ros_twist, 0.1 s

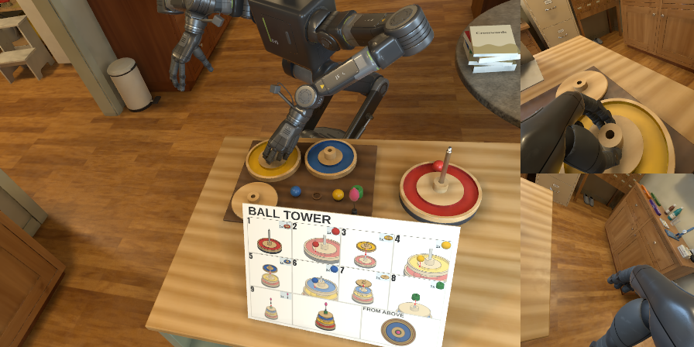R 502 38 262, 0 0 -100, 100 0 0, 96, tips 15 -12 123, 21 106 124, 4 106 125, -13 107 122, -28 104 102. L 457 298 47, 12 -40 -91, -96 -28 0, 30, tips 15 -25 124, 24 -69 126, 6 -70 125, -10 -40 66, -22 -39 60. Base. Camera 933 1018 885, -34 -60 -73, -74 65 -19

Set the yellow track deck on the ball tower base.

right_twist: {linear: {x: 0.000, y: 0.000, z: 0.000}, angular: {x: 0.00, y: 0.00, z: 0.00}}
right_gripper: {position: 0.096}
right_thumb: {thumb_x: 0.000, thumb_y: 0.000, thumb_z: 0.000}
right_index: {index_x: 0.000, index_y: 0.000, index_z: 0.000}
right_middle: {middle_x: 0.000, middle_y: 0.000, middle_z: 0.000}
right_ring: {ring_x: 0.000, ring_y: 0.000, ring_z: 0.000}
right_little: {little_x: 0.000, little_y: 0.000, little_z: 0.000}
left_twist: {linear: {x: 0.000, y: 0.000, z: 0.000}, angular: {x: 0.00, y: 0.00, z: 0.00}}
left_gripper: {position: 0.012}
left_thumb: {thumb_x: 0.011, thumb_y: -0.097, thumb_z: -0.063}
left_index: {index_x: -0.011, index_y: 0.049, index_z: -0.022}
left_middle: {middle_x: 0.000, middle_y: 0.051, middle_z: -0.032}
left_ring: {ring_x: 0.000, ring_y: 0.000, ring_z: 0.000}
left_little: {little_x: 0.000, little_y: 0.000, little_z: 0.000}
cmd_vel: {linear: {x: 0.000, y: 0.000}, angular: {z: 0.00}}
